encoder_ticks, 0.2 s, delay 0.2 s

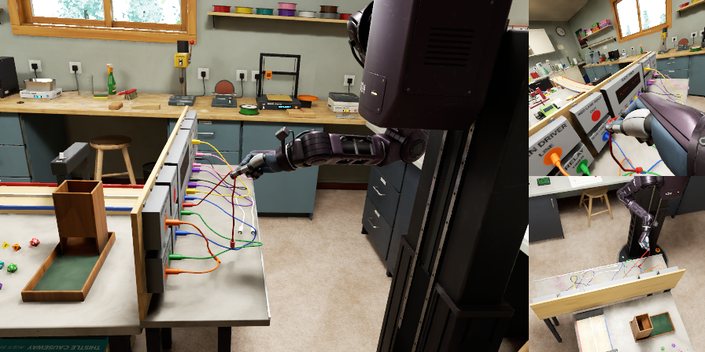R joints -35 17 -14 135 -45 -56 126, 343 -197 263, 78 26 -57, 31 -95 0, 0, tips 22 42 104, 14 41 105, 5 37 57, -8 34 51, -18 34 46. Torso joints 880. Base. Camera 355 652 611, -9 -92 -38, -100 7 6
1654,2239,1889,3585,1538,1407,3486,0,22,42,104,14,41,105,5,37,57,-8,34,51,-18,34,46,880,0,0,2048

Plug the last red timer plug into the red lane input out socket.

1627,2222,1866,3548,1502,1432,3485,0,14,46,102,15,34,102,5,37,58,-8,34,51,-18,34,46,880,0,0,2048
